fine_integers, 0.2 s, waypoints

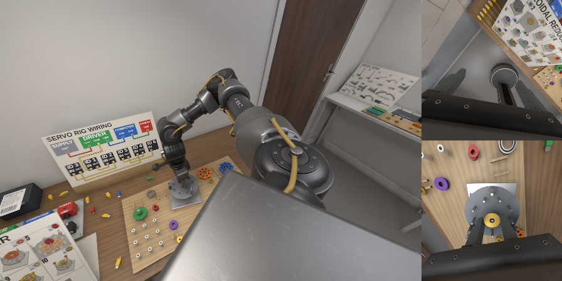R 425 -388 112, -2 -2 -100, 85 -52 0, 33. L 522 360 445, 0 0 -100, 0 -100 0, 110. Base. Head -60 42. Camera 92 -72 754, 37 -64 -67, -87 -50 0
42454,-38818,11168,27293,15327,-403,3346,52156,35967,44457,31410,3,-14,11000,0,0,0,-10466,7319

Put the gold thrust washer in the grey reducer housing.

42409,-38853,10648,27289,15337,-377,2756,52139,35948,44486,31409,7,-6,11000,-3,1,-2,-10462,7319
